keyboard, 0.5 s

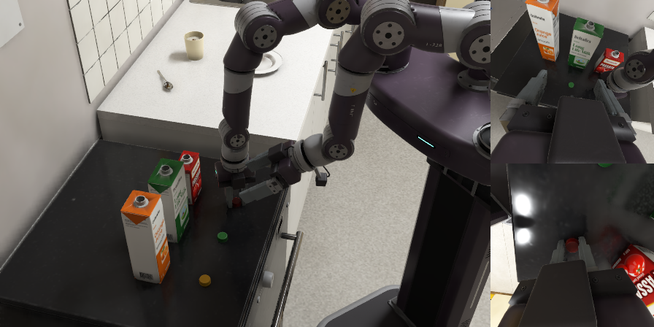R -36 1080 1139, 0 100 0, -97 0 -23, 26. L 1 875 986, -81 57 11, 13 0 99, 94. Camera 1092, -1 64 77, 100 1 0

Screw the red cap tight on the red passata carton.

R> a4 r20 w1 q1 j1 x9
